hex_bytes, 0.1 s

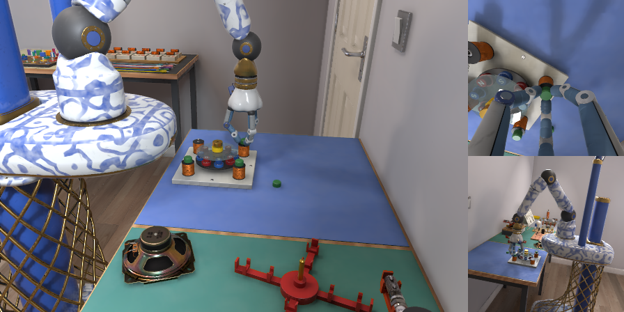R 34 407 953, 0 100 0, 99 0 -11, 16, tips 0 -16 146, 15 8 146, -12 7 146. Base. Camera 471, 1 44 90, 100 -1 0

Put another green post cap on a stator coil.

800800800800800800E068007C980F84383381B7BC81E81E800800800
